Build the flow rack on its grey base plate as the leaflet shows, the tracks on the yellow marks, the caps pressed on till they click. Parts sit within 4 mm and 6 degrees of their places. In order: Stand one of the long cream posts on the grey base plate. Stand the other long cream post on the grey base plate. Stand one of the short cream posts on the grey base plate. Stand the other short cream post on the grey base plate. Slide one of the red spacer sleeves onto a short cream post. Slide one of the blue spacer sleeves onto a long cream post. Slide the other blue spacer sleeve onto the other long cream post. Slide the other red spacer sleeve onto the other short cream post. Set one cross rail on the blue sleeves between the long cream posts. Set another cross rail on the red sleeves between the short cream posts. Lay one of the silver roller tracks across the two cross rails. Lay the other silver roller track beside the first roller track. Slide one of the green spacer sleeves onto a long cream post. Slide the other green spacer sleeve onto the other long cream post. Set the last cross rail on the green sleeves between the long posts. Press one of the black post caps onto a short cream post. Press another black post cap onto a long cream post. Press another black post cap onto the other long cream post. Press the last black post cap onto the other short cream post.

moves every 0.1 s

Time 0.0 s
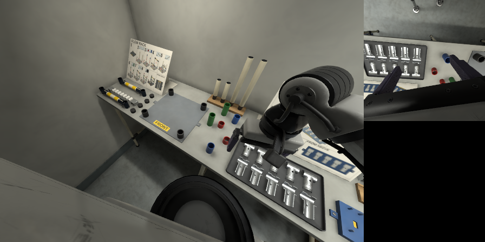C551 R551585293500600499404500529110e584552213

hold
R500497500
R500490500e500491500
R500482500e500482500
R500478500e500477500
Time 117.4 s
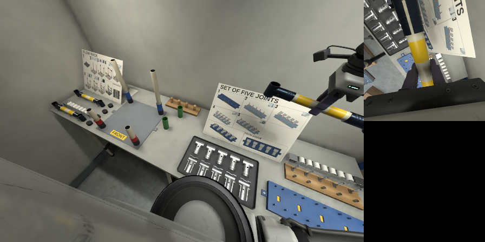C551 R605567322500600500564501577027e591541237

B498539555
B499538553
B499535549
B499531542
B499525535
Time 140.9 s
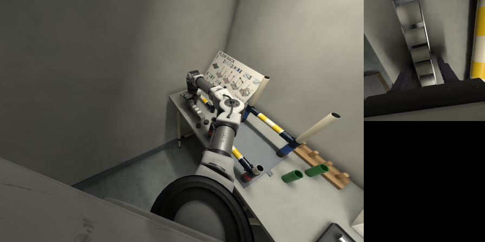C551 R518651417500600499588500547058e545579332

hold
hold
hold
hold
hold
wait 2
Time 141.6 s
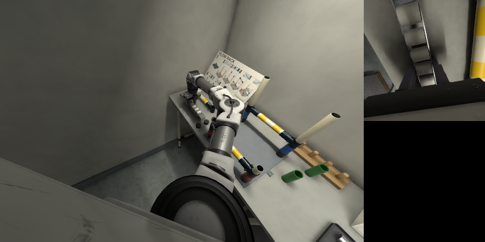C551 R518651417500600499588500547035e545579332

R500485500
R501469499500499501500
R502458492500496500500
R504456482500492500500
R505457472499487500500
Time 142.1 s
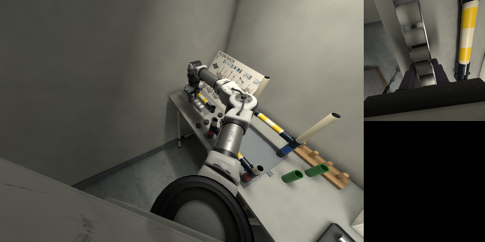C551 R518635414500600500585500552035e550571329

R507458465499483500500
R507460462498481499500
R509461461498481499500
R511464461498481499500e527483473
R515467460499481499500
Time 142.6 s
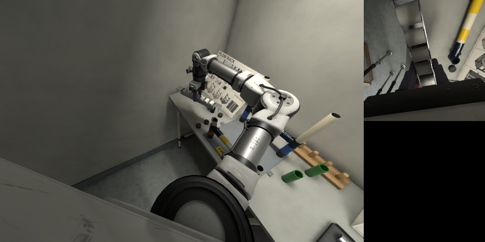C551 R523613392502600498561500580035e566559316

R518473459499481499500
R522478458498481499500
R526483458498481499500
R529487458499481499500
R533493458499481499500
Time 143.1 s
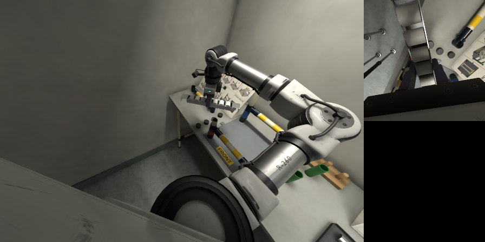C551 R536604370505600499529500596035e580554297

R535497458499481499500
R537499458499481500500
R537499458499481499500
R538500458499481499500
R537500459500482499500
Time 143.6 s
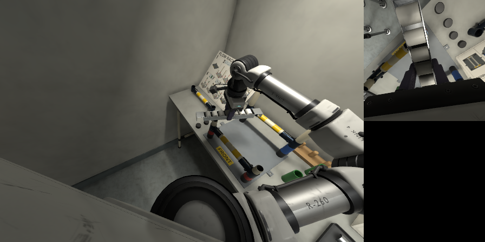C551 R556604348507600500494500600035e591556270

R537501464500482499500
R536502471500482499500e504504457
R536508488500482499500e501498471
R535513504500483499500e500500489
R532518517500485499500e501508505
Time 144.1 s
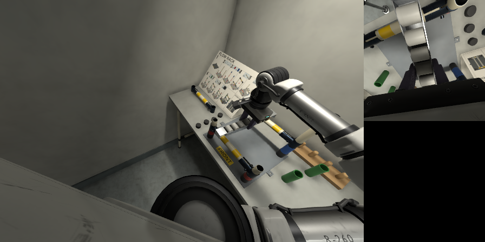C551 R575608340507600503463500593035e594558252

R527523521500487499500e502515511
R517525516501492499500
R507524507501496499500
R502514502
hold
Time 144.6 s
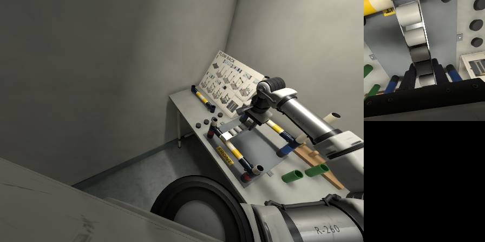C551 R581618346508600504453500588035e594564255

hold
R499499500
R499500500
R500501500
R500503500500500499500
R500504500
R500504500
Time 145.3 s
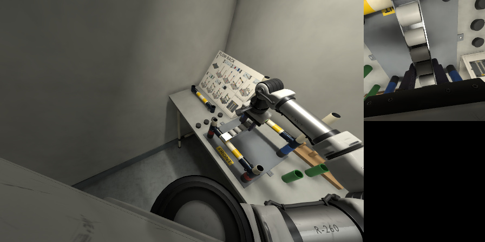C551 R581620346509600504453500588035e595565255

R500504500
R500504500
R500505500
R500505500
R501504500
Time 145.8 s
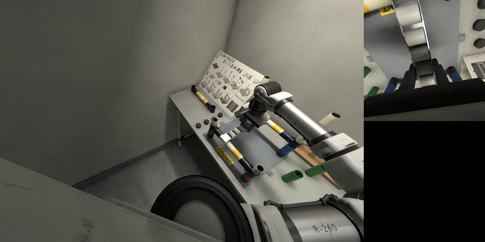C551 R581623346509600504453500588035e595566255

R501504500
R501504500
R500504500
R500504500
R500504501
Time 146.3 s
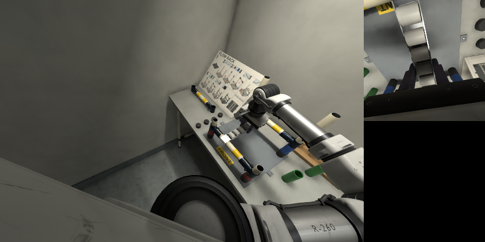C551 R581625346509600504453500588035e595567255

R500503501
hold
hold
R500500500
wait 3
R500501500500500500522
hold
hold
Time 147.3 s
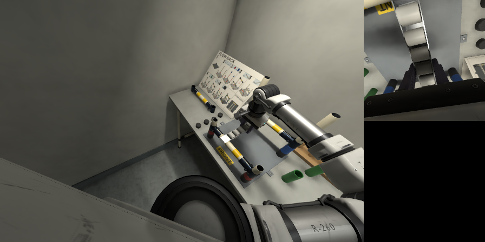C551 R582625346509600504453500588036e595568255

hold
hold
hold
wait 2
R499489500
R498477499499501500500
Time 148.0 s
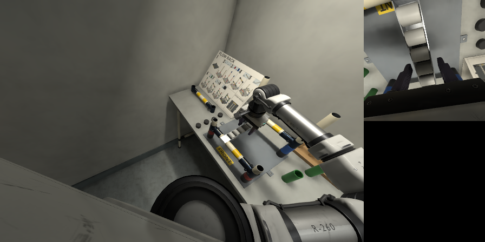C551 R581624346509600504453500588057e595567255

R498469495499502500500
R500465490500504501488
R503464481500508501500
R506465473499511502500
R507468470498512502500
